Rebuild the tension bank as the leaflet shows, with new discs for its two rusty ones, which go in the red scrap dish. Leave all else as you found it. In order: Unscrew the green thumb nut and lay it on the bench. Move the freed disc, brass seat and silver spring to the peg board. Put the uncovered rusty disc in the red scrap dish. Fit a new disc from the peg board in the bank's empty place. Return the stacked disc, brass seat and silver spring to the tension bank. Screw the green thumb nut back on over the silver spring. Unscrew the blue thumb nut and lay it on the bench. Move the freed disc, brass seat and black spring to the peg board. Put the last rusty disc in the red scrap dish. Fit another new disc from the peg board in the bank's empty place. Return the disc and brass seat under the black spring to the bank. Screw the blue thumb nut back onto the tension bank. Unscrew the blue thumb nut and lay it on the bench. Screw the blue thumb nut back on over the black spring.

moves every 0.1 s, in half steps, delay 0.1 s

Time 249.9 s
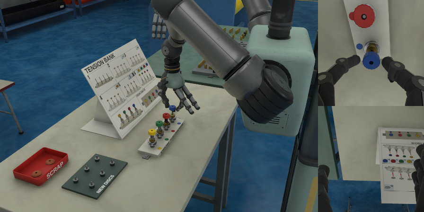C527 R504599623500600499469499405126t500425645i523574647m500574647r477574647e577527604 L512652546502600497436503576032t500526645i523398630m500476647r477399631e510539482

L503498497500610500500e518490510
L503500497500614500500e500502504
L502500496500612500500e498502504
L500498496500612500500e499502502
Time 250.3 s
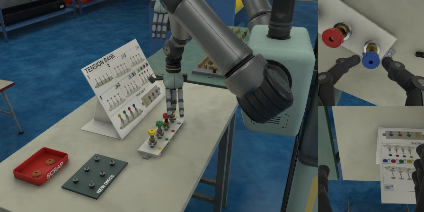C527 R504598623500600499469499405126t500425645i523574647m500574647r477574647e577527604 L512653546499600497515503599032t500526645i523397629m500476647r477399631e513538483

L501498498500612500500e504498502
L503498499500612500500e506496500
L503498497500612500500e499500497
L502498496500612500500e499498497
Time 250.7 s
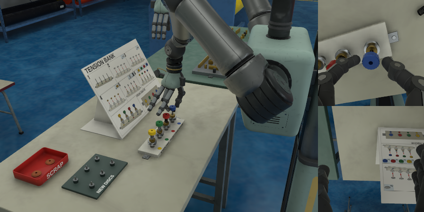C527 R504599623500600499469499405126t500425645i523574647m500574647r477574647e577527604 L512652546497600498578503563032t500526645i523397629m500476647r477399631e514537483

L500498496500612500500t500497500m500503500r500498498e497498497
L502498496500612500500t500494500m500506500
L503500499500604500500
L501498498500566500500t500494500m500506500
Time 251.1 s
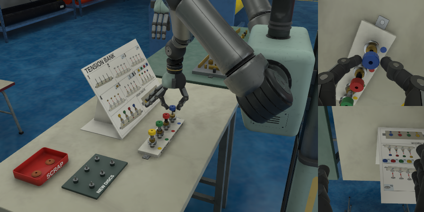C527 R504599623500600499469499405126t500425645i523574647m500574647r477574647e577527604 L512653546497600501598503482025t500523645i523397629m500479647r477400631e514535482

L502498496500522500500t500498499m500503499
Lt500496498i500503503m500508497r500499499
Lt500496498i500505504r500502502
L502498496500490500500t500494498i500506505m500509497r500504503
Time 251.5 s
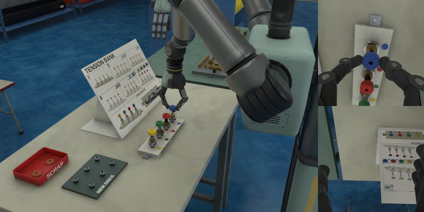C527 R504599623500600499469499405126t500425645i523574647m500574647r477574647e577527604 L512653546497600501593503464022t500521645i523399630m500481647r477400632e516534482

L503498497500450500500i500506505r500504503
L503498499500406500500i500506505r500503502
L501498498500384500500t500495499i500507505r500505503
L501496498502380501500r500505504
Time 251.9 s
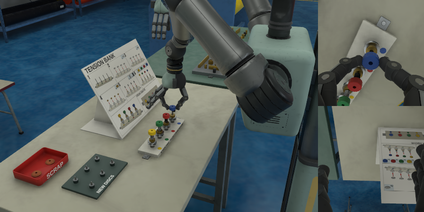C527 R504599623499600499469499405126t500425645i523574647m500574647r477574647e577527604 L512653546497600499597503523022t500521645i523407637m500481647r477406636e512538482

L502498496502384501500i500504502r500506504
L503498497500382500500i500504502r500504502
L503498499500380500500i500503502r500500499
L501498498500384500500r500501501
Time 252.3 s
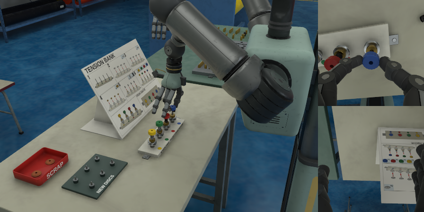C527 R504599623499600499469499405126t500425645i523574647m500574647r477574647e578527604 L512653546499600497542503591022t500521645i523412640m500481647r477412639e505545481

L502498496500384500500e479530498
L503498497500382500500
L503498497500382500500r500501500
L502498496500384500500m500508498r500498499
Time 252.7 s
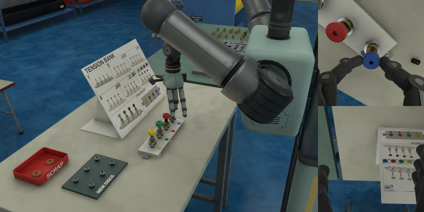C527 R504599623499600499469499405126t500425645i523574647m500574647r477574647e577527604 L512652546502600497456503590022t500521645i523413641m500481647r477412641e499552479

L502498496500382500500r500499499
L503498497499382502500
L503498497499384502500r500499499e488518497
L502498496500388500500r500501500e494502493
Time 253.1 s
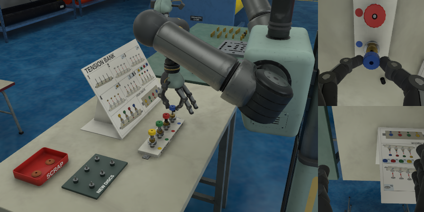C527 R504599623500600499469499405126t500425645i523574647m500574647r477574647e578527604 L512652546503600499403503522022t500521646i523413641m500482647r477411640e495558478

L502498496500386500500
L502498496500388500500e494506493
L503498497502390501500e496502494
L503498497502388501500e495506496
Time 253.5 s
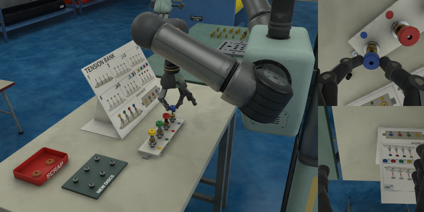C527 R504599623500600499469499405126t500425645i523574647m500574647r477574647e578527604 L512652546503600501414503450022t500521645i523413641m500482647r477413640e493559476

L501498498500388500500e497502497
L502498496500386500500e500500500
L503498497500418500500
L502498496500462500500e500500500
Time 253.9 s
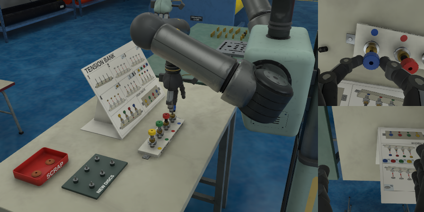C527 R504599623499600499469499405126t500425645i523574647m500574647r477574647e578527604 L512652546501600503483503402022t500521645i523413641m500482647r477413640e493560476

hold
hold
L503496499
L501482498e508480497
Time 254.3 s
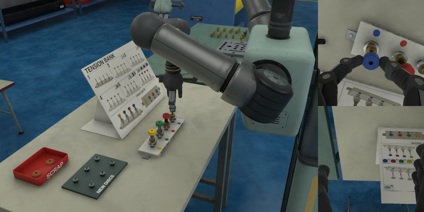C527 R504599623500600499469499405126t500425645i523574647m500574647r477574647e577527604 L512652546501600503487503401022t500521645i523413641m500481647r477413640e493559476

L504466495e516460494
L514466488502506501500e513464490
L526476480501514498500e505478487
L541484469501522498500
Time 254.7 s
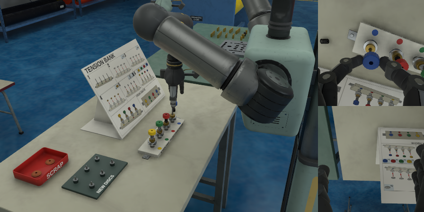C527 R504598623499600499469499405126t500425645i523574647m500574647r477574647e578527604 L515646544501600503482503402021t500521645i523413641m500481647r477413640e495552473

L550492462500526500500
L554498459500528500500
L548506463500528500500
L534526475500518500500
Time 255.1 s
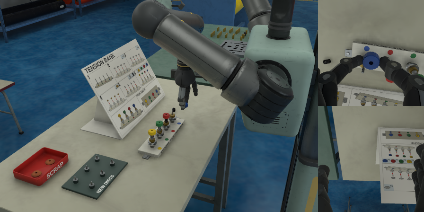C527 R504598623500600499469499405126t500425645i523574647m500574647r477574647e577527604 L525646536501600503462503408021t500521645i523413641m500482647r477413640e495551470

L518548488
L507562494
L502566496500502500500e492536520
L501564498e494534519
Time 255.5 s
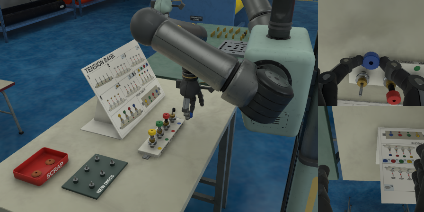C527 R504599623500600499469499405126t500425645i523574647m500574647r477574647e577527604 L528657535502600503459503409021t500521645i523413641m500482647r477413640e493556473

L503558497500500500500
L503542497500496500500
L501530498t500496499m500506498r500501500
L501516498502500501500t500499499m500502499r500501500
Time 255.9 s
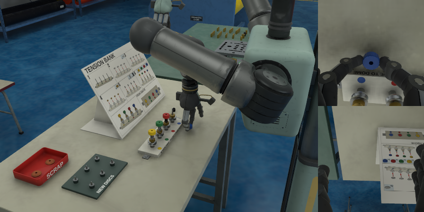C527 R504598623499600499469499405126t500425645i523574647m500574647r477574647e577527604 L528669535502600502460503408022t500521645i523413641m500481647r477413640e492564477

L502504496502502501500t500501500m500499500r500499500
L502498496500502500500r500499500
L501496498t500501500m500499500
Lt500501500
